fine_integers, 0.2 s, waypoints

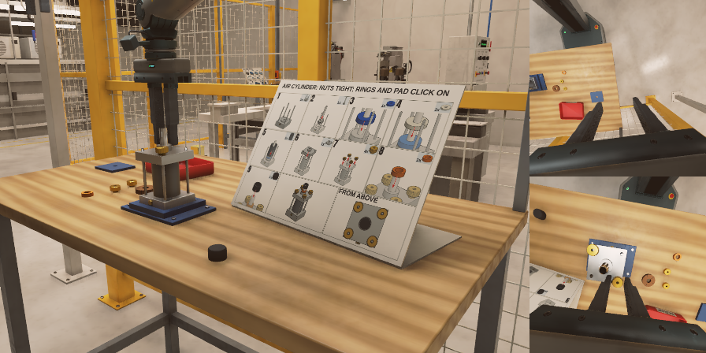R 516 -196 986, 0 0 -100, -1 100 0, 30. L 560 383 1296, -1 -1 -100, -1 100 -1, 70. Base. Camera -100 -953 1140, 76 60 -24, 62 -79 -1
51598,-19647,98629,95,-31407,29,2978,56028,38302,129579,113,-31365,81,7020,0,0,0

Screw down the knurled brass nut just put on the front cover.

51552,-19715,98652,10050,-29748,35,2978,56032,38285,129586,115,-31366,70,7020,15,11,0
